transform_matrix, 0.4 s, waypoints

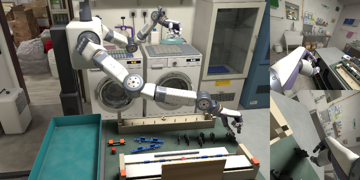R 747 -603 75, 29 -45 -84, 96 19 23, 5, tips 15 32 125, 15 61 126, 6 44 74, -10 40 66, -21 39 59. L 622 43 375, 0 -78 -62, -98 12 -15, 8, tips 15 -30 125, 15 -63 126, 6 -43 74, -10 -41 66, -21 -39 60. Camera 215 -1324 717, 8 88 -47, 100 -10 -1
right matrix: -0.057 0.956 0.289 0.747 0.872 0.189 -0.451 -0.603 -0.485 0.226 -0.845 0.075; gripper: 0.005; thumb: 0.015 0.032 0.125; index: 0.015 0.061 0.126; middle: 0.006 0.044 0.074; ring: -0.010 0.040 0.066; little: -0.021 0.039 0.059
left matrix: -0.196 -0.981 0.002 0.622 -0.609 0.120 -0.784 0.043 0.768 -0.154 -0.621 0.375; gripper: 0.008; thumb: 0.015 -0.030 0.125; index: 0.015 -0.063 0.126; middle: 0.006 -0.043 0.074; ring: -0.010 -0.041 0.066; little: -0.021 -0.039 0.060

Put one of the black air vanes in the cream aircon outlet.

right matrix: -0.057 0.956 0.288 0.746 0.873 0.188 -0.450 -0.603 -0.485 0.226 -0.845 0.045; index: 0.015 0.062 0.126; middle: 0.006 0.044 0.073; ring: -0.010 0.040 0.065; little: -0.022 0.039 0.060
left matrix: -0.196 -0.981 0.001 0.622 -0.609 0.121 -0.784 0.043 0.768 -0.154 -0.621 0.375; middle: 0.006 -0.044 0.074
